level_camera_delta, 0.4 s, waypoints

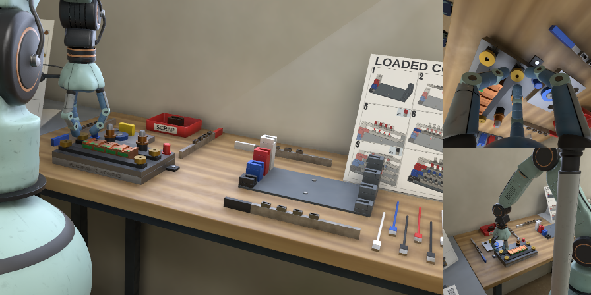R -287 318 1050, 0 100 0, 33 0 94, 29, tips 0 -23 146, 19 12 147, -19 12 146. Base. Camera 381, 2 31 95, 100 -7 0

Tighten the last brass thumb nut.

R500500500500390500501t500501500i500499500m500500500
